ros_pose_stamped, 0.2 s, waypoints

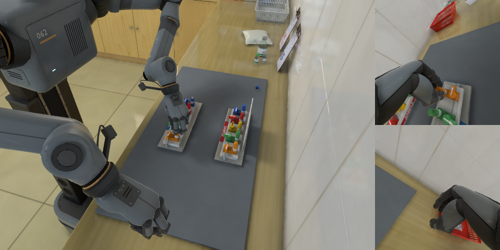R 611 -352 250, 1 1 -100, 100 3 1, 28, tips 17 24 123, 25 68 125, 6 69 124, -13 40 67. L 475 58 90, 2 1 -100, -79 61 -1, 13, tips 17 -31 123, 25 -58 125, 6 -61 125, -13 -42 57. Base. Camera 786 -545 755, -29 66 -69, 92 40 0
right_pose: {position: {x: 0.6111, y: -0.3515, z: 0.2500}, orientation: {x: 0.696, y: 0.718, z: 0.005, w: 0.000}}
right_gripper: {position: 0.0276}
right_thumb: {thumb_x: 0.0167, thumb_y: 0.0245, thumb_z: 0.1233}
right_index: {index_x: 0.0255, index_y: 0.0684, index_z: 0.1251}
right_middle: {middle_x: 0.0056, middle_y: 0.0687, middle_z: 0.1245}
right_ring: {ring_x: -0.0131, ring_y: 0.0402, ring_z: 0.0665}
left_pose: {position: {x: 0.4746, y: 0.0582, z: 0.0895}, orientation: {x: -0.440, y: 0.898, z: -0.001, w: 0.009}}
left_gripper: {position: 0.0126}
left_thumb: {thumb_x: 0.0172, thumb_y: -0.0307, thumb_z: 0.1232}
left_index: {index_x: 0.0245, index_y: -0.0584, index_z: 0.1249}
left_middle: {middle_x: 0.0056, middle_y: -0.0613, middle_z: 0.1245}
left_ring: {ring_x: -0.0134, ring_y: -0.0417, ring_z: 0.0574}
base: {forward: 0.0000, left: 0.0000, turn_left: 0.000}

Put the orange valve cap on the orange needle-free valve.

right_pose: {position: {x: 0.6109, y: -0.3522, z: 0.2504}, orientation: {x: 0.696, y: 0.718, z: 0.005, w: 0.000}}
right_gripper: {position: 0.0277}
right_thumb: {thumb_x: 0.0166, thumb_y: 0.0245, thumb_z: 0.1232}
right_index: {index_x: 0.0254, index_y: 0.0685, index_z: 0.1250}
right_middle: {middle_x: 0.0056, middle_y: 0.0688, middle_z: 0.1244}
right_ring: {ring_x: -0.0133, ring_y: 0.0398, ring_z: 0.0663}
left_pose: {position: {x: 0.4751, y: 0.0573, z: 0.0919}, orientation: {x: -0.439, y: 0.898, z: -0.001, w: 0.009}}
left_gripper: {position: 0.0127}
left_thumb: {thumb_x: 0.0172, thumb_y: -0.0316, thumb_z: 0.1232}
left_index: {index_x: 0.0245, index_y: -0.0609, index_z: 0.1249}
left_middle: {middle_x: 0.0056, middle_y: -0.0616, middle_z: 0.1245}
left_ring: {ring_x: -0.0135, ring_y: -0.0417, ring_z: 0.0584}
